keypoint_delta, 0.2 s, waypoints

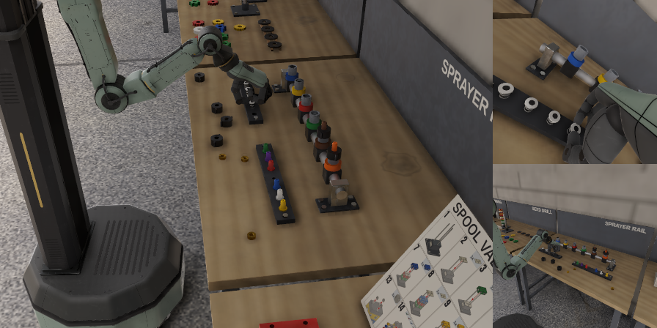R 14 864 1544, 0 100 0, 100 0 4, 5, tips 23 38 128, 24 72 130, 8 52 82, -13 48 73. Base. Camera 1685, 0 58 82, 100 1 0

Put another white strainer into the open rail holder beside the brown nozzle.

R504464495505500500494500500t501504498i501495498m500500496r500502495 B501500500
